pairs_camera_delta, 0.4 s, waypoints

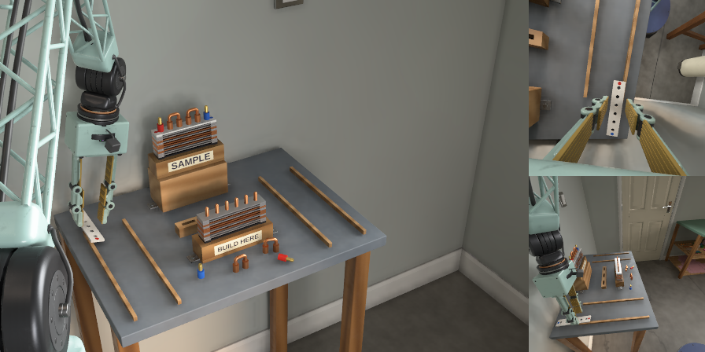R -403 86 1635, -16 90 40, -84 9 -54, 44. Base. Camera 1795, -1 -85 -53

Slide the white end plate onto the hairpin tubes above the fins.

position x=-11 y=+1 z=+18 rotation rx=+0.0 ry=+0.0 rz=+0.1 | base forward=+0 left=+0 turn_left=+0.0
